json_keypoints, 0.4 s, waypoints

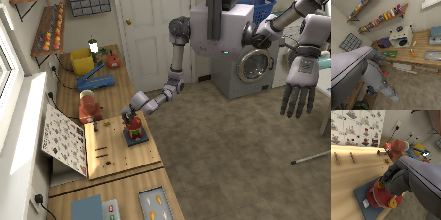R 412 -390 153, 0 0 -100, -17 -99 0, 0, tips 8 45 120, 21 56 124, 5 55 123, -12 43 55, -28 40 51. L 591 425 634, 0 0 -100, -100 0 0, 96, tips 15 12 123, 26 -105 124, 5 -106 125, -16 -106 122, -40 -102 103. Base. Camera 1357 447 1127, -69 -42 -59, -48 88 -7
{"right": {"points": [411.5, -390.4, 273.0, 413.5, -380.6, 153.0, 410.2, -400.3, 153.0], "thumb": [7.6, 45.1, 119.8], "index": [21.3, 55.9, 123.7], "middle": [5.0, 55.0, 122.7], "ring": [-11.8, 42.8, 55.5], "little": [-27.7, 40.1, 51.0]}, "left": {"points": [590.9, 424.6, 753.7, 532.7, 424.7, 633.8, 648.7, 424.7, 633.6], "thumb": [15.0, 12.0, 123.1], "index": [25.9, -105.4, 124.4], "middle": [5.0, -106.2, 125.3], "ring": [-16.1, -106.4, 121.7], "little": [-39.7, -102.0, 103.2]}, "base": [0.0, 0.0, 0.000]}

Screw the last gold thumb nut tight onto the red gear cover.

{"right": {"points": [418.8, -387.2, 275.1, 422.2, -377.2, 155.1, 415.1, -396.2, 155.0], "thumb": [16.2, 55.6, 116.5], "index": [20.1, 47.8, 121.0], "middle": [5.0, 48.3, 120.5], "ring": [-11.6, 42.7, 55.5], "little": [-27.3, 39.4, 51.7]}, "left": {"points": [592.0, 424.9, 755.0, 534.0, 424.9, 635.0, 650.0, 424.9, 635.0]}, "base": [0.1, -0.2, -0.001]}
